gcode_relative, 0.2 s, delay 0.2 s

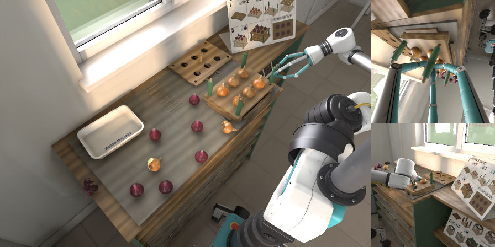R 259 -625 128, 62 54 -57, -63 78 4, 13, tips 0 -24 200, 5 4 200, -8 5 201. Base. Camera 136 308 969, 32 -46 -83, -83 -56 -1

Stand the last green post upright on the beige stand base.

G91 G1 X-0.8 Y-0.3 Z-5.4 A0.0 B0.0 C0.0 S0.1
